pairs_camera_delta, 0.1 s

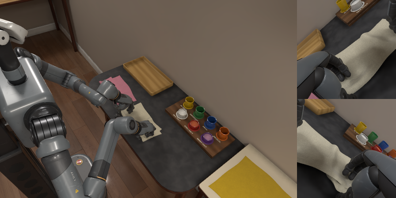R -22 182 1118, -1 65 76, 83 -42 37, 40, tips 17 19 124, 26 75 125, 6 75 125, -13 40 67. L -131 72 1210, -15 72 67, -82 29 -50, 39, tips 17 -18 124, 26 -73 124, 6 -74 124, -13 -40 67. Base. Camera 965, 4 -68 -74

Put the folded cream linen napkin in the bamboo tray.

R: position x=+0 y=+1 z=+2 rotation rx=-0.1 ry=+0.0 rz=+0.1 grip=+1 thumb thumb_x=+2 thumb_y=-1 thumb_z=+1 index index_x=+0 index_y=+0 index_z=+0 ring ring_x=+0 ring_y=+0 ring_z=+0 | L: position x=+10 y=-5 z=+6 rotation rx=-1.1 ry=-1.1 rz=+0.9 grip=+2 thumb thumb_x=+0 thumb_y=+0 thumb_z=+0 index index_x=+1 index_y=-2 index_z=+0 middle middle_x=+0 middle_y=-1 middle_z=+1 ring ring_x=+0 ring_y=+0 ring_z=+0 | base forward=+0 left=+0 turn_left=+0.0
